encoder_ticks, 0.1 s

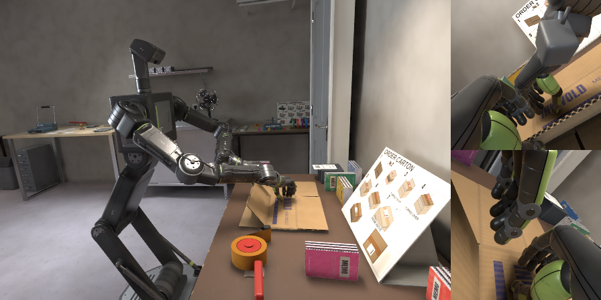R joints 51 12 -55 48 91 -39 -58, 617 0 35, 16 27 -95, 47 83 31, 21, tips 16 28 124, 21 64 125, 4 64 125, -12 65 122, -27 67 109. L joints 59 21 -97 99 -10 -77 98, 532 12 88, 48 -2 -88, -88 3 -48, 29, tips 16 -15 125, 21 -60 125, 4 -58 125, -12 -58 122, -28 -60 109. Torso joints 464. Base. Camera 593 -1136 528, -19 95 -23, 98 18 -7
2623,2182,1420,2596,3078,1605,1391,21,16,28,124,21,64,125,4,64,125,-12,65,122,-27,67,109,2716,2288,941,3178,1932,1168,3162,29,16,-15,125,21,-60,125,4,-58,125,-12,-58,122,-28,-60,109,464,0,0,2048

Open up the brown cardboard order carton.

2616,2180,1421,2589,3080,1605,1383,33,20,16,126,21,65,125,4,65,126,-12,65,122,-27,67,109,2717,2290,941,3177,1934,1170,3161,11,15,-19,125,21,-55,125,4,-53,125,-12,-53,122,-28,-55,109,463,0,0,2048
